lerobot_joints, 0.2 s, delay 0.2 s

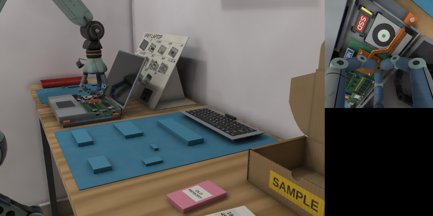R joints -8 15 116 -2 39 10, 398 60 39, 0 0 -100, 100 0 0, 10, tips 0 -13 132, 11 6 132, -12 6 132. Torso joints 210. Base. Camera 99 -1183 345, 41 87 -28, 90 -43 -2
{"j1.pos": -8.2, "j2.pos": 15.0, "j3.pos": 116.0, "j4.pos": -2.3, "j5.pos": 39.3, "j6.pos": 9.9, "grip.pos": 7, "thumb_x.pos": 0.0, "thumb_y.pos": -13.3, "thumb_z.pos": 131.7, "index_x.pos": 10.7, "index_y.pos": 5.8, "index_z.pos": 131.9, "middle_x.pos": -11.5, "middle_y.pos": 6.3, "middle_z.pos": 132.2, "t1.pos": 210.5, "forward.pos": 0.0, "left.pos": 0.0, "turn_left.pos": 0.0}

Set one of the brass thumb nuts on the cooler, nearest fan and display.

{"j1.pos": -8.2, "j2.pos": 16.1, "j3.pos": 115.8, "j4.pos": -2.5, "j5.pos": 38.8, "j6.pos": 10.1, "grip.pos": 0, "thumb_x.pos": 0.0, "thumb_y.pos": -11.6, "thumb_z.pos": 130.6, "index_x.pos": 7.6, "index_y.pos": 3.9, "index_z.pos": 129.8, "middle_x.pos": -7.6, "middle_y.pos": 4.4, "middle_z.pos": 130.2, "t1.pos": 210.5, "forward.pos": 0.1, "left.pos": -0.1, "turn_left.pos": 0.0}
